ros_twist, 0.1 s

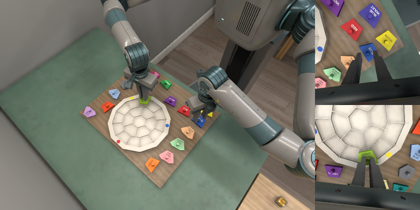R 579 -59 62, 0 0 -100, 36 -93 0, 10. L 452 171 58, 0 0 -100, -97 26 0, 30. Base. Camera 796 368 808, -28 -41 -87, -80 61 -3

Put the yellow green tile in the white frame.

right_twist: {linear: {x: 0.015, y: 0.006, z: -0.005}, angular: {x: 0.00, y: 0.00, z: 0.00}}
right_gripper: {position: 0.000}
left_twist: {linear: {x: -0.001, y: -0.002, z: -0.004}, angular: {x: 0.00, y: 0.00, z: 0.00}}
left_gripper: {position: 0.030}
cmd_vel: {linear: {x: 0.000, y: 0.000}, angular: {z: 0.00}}
